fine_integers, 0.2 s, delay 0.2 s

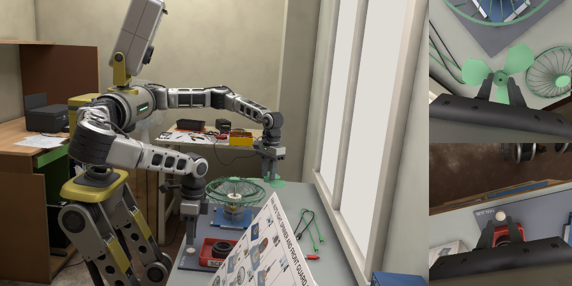R 353 -292 61, 0 0 -100, -5 100 0, 28. L 554 124 121, 0 0 -100, -67 74 0, 31. Base. Camera 544 -1234 579, -14 96 -25, 99 16 4
35287,-29238,6148,766,-31377,8,2785,55428,12380,12140,-11312,29265,-25,3100,0,0,0

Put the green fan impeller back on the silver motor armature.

35273,-29246,6160,768,-31378,6,2785,50820,5186,19151,-11325,29309,0,2596,0,-2,-4
